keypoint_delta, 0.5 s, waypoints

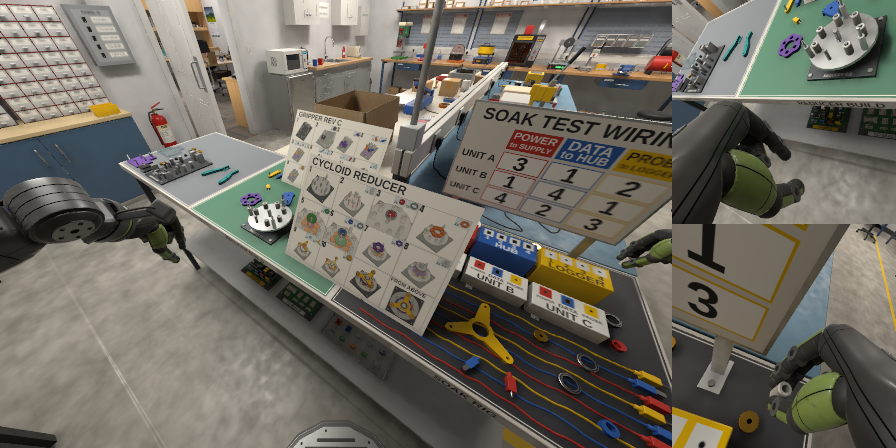R 716 431 351, -18 97 14, 64 0 77, 7, tips 15 36 124, 24 57 126, 6 60 125, -10 42 59, -21 41 53. L -345 366 328, 0 100 1, 13 1 -99, 12, tips 15 -28 125, 15 -66 126, 6 -44 74, -10 -40 66, -21 -39 59. Base. Head 0 41. Camera 1397, 0 66 75, 100 0 0

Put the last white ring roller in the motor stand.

R457433481503500501490500492t500507498i499496499m500496499r500501498l500501498 L500500500500500505501500496t500500500i500500500m500500499r500500500l500500500 B500500500 E501500
